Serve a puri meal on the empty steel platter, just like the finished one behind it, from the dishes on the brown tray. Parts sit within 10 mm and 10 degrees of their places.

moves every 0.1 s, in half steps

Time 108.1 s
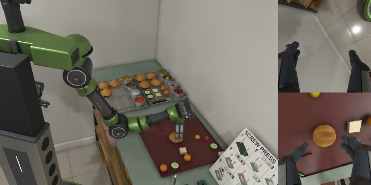C536 R566764532500600500502500400087t500447645i512551647m488551646e484734508 L339809619502593537466536413126t500575645i512426647m488426647e334744528

R500550500
R498552499m500501500
R498546499
R497532500
R497520500
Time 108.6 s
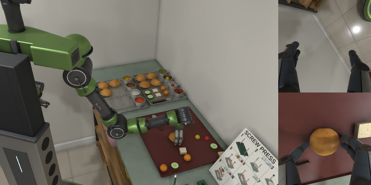C536 R566774532499600500502500400089t500446645i512553647m488553646e482735508 L339809619502593537466536413126t500575645i512426647m488426647e334744528

hold
hold
hold
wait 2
Rt500506500i500495500m500495500
hold
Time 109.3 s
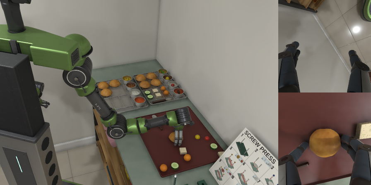C536 R566775532499600500502500400089t500446645i512553646m488553646e482735508 L339809619502593537466536413126t500575645i512426647m488426647e334744528

R497502498t500506500i500494500m500494500
Rt500506500i500494500m500494500
Rt500506500i500494500m500494500
Rt500501500i500494500m500499500
Ri500494501
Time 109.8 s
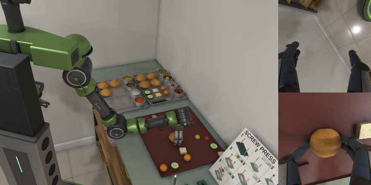C536 R566775532499600500502500400078t500454645i512548646m488549646e482735508 L339809619502593537466536413126t500575645i512426647m488426647e334744528

Rt500503501i500497501m500497501
R498498499i500498501
R498488499t500504500
R496472502
R492448507501498498500
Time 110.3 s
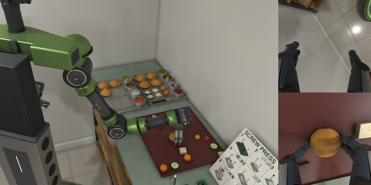C536 R566774532499600500502500400076t500455646i512548647m488548647e482735508 L339809619502593537466536413126t500575645i512426647m488426647e334744528

R478430523501494498500
R458420546501488498500
R438430569500484500500
R426448585500480500500
R419468594499478502500
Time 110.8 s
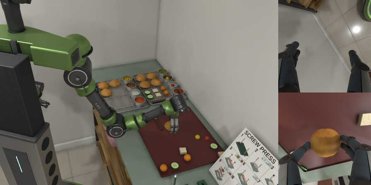C536 R557760543500600500510500401076t500455645i512548647m488548647e480736511 L339809619502593537466536413126t500575645i512426647m488426647e334744528

R415482599502476501500
R414492601502474501500
R414496601502474501500
R414496601502476501500
R414496601502476501500
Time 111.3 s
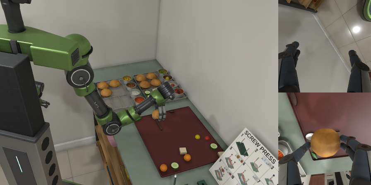C536 R539758565500600500529500404075t500455645i512547647m488548647e472738517 L339809619502593537466536413126t500575645i512426647m488426647e334744528

R415498599502476501500
R415498599500476500500
R417498600500476500500
R416496602502476501500
R416496602502474501500
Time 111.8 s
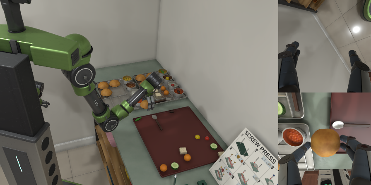C536 R521758587500600500545500411075t500455645i512547647m488548647e467739524 L339809619502593537466536413126t500575645i512426647m488426647e334744528

R414496601503474500500
R415498599503476500500
R415498599502476501500
R415500599502476501500
R415504599500476500500
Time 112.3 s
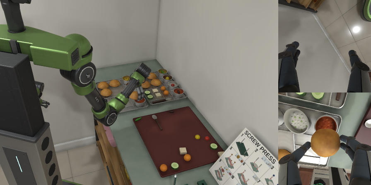C536 R503758609500600500561500421075t500455645i512547647m488548647e465737533 L339809619502593537466536413126t500575645i512426647m488426647e334744528

R415510599500476500500
R415514599502476501500i500498500m500498500
R415516599502476501500t500502500i500498500m500498500
R417518597503476500500
R423516592503478500500i500498500
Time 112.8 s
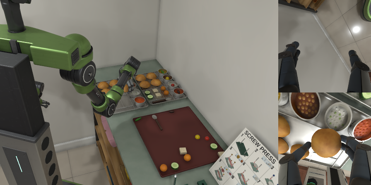C536 R485761631500600500575500433073t500456645i512546647m488547647e462732546 L339810619502593537466536413126t500575645i512426647m488426647e334744528

R433512579503480500500m500498500
R449506561502484501500
R464502541502490501500
R479498522502494501500
hold
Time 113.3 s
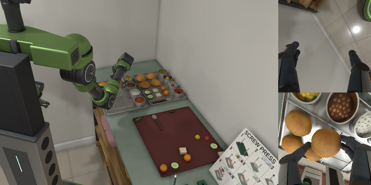C536 R474763644499600500581501442073t500456645i512546647m488546647e460728555 L339810619503593537466536413126t500575645i512426647m488426647e334744527

R496498502
hold
hold
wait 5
R502498497
hold
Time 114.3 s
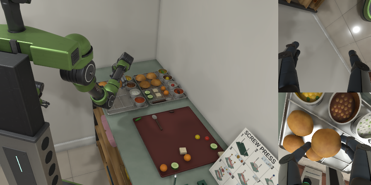C536 R474763644499600501582501442072t500456645i512546647m488546647e460728555 L339810619503593537466536413126t500575645i512426647m488426647e334744527

hold
hold
R498518496498500499500
R495538496
R495556496
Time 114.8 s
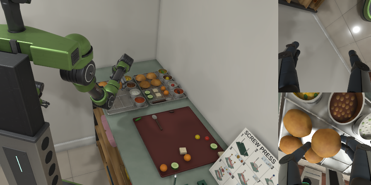C536 R474767644500600500582500442072t500456645i512546647m488546647e460728554 L339810619503593537466536413126t500575645i512426647m488426647e334744527

R497558498
R500548497
R500532497
R500516497
hold
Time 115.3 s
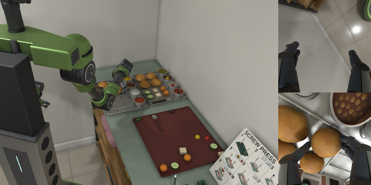C536 R474775644500600500582500442072t500456645i512546647m488546647e459729553 L339810619503593537466536413126t500575645i512426647m488426647e334744527

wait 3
R501500498
Rt500501500i500499500m500499500
Rt500499500i500501500m500501500
R498498499t500498500i500503500m500503500
R498496499t500496500i500504500m500504500
